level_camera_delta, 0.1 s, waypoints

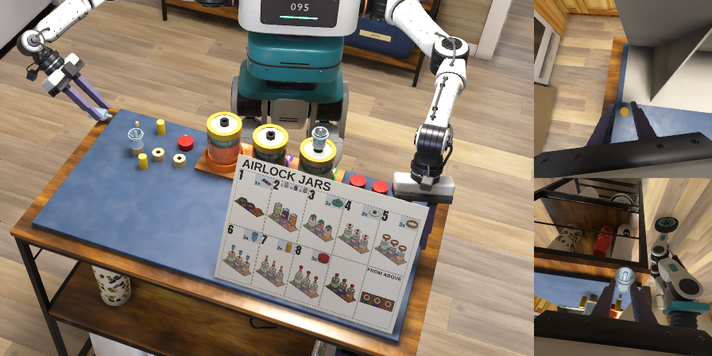R -422 1282 1450, 67 71 -23, 33 0 95, 34. L 386 1227 963, -3 94 -34, -100 0 8, 37. Base. Camera 1318, 3 73 68, 100 -4 0

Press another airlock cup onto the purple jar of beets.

R500464500500500500487 L500500500500500500500 B500500500
